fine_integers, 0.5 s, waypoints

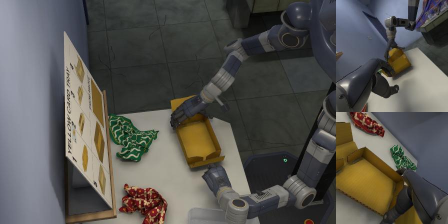R 481 -70 39, 0 0 -100, 99 16 0, 96, tips 15 -33 109, 21 127 110, 4 127 111, -13 124 110, -28 118 91. L 455 207 70, 6 -47 -88, -13 87 -47, 32, tips 15 -24 124, 23 -70 125, 6 -70 126, -10 -40 66, -21 -39 60. Base. Camera 765 977 1484, -11 -61 -79, -99 16 1
48126,-6964,3851,20309,23947,-41,9600,1462,-3328,10894,2065,12667,10970,413,12740,11104,-1274,12365,11042,-2847,11813,9127,45539,20672,7005,-2250,30131,-7515,3175,1515,-2351,12447,2350,-7016,12504,605,-7038,12558,-969,-4047,6640,-2141,-3936,5994,0,0,0

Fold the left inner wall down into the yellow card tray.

48143,-6967,3794,20301,23943,-12,9600,1531,-3238,10934,2057,12643,10986,413,12699,11058,-1278,12360,11030,-2816,11813,9126,46468,12481,7286,-2251,30116,-7514,3196,1453,-2330,12443,2349,-7036,12508,602,-7032,12562,-970,-4045,6666,-2121,-3938,6003,-5,2,-3
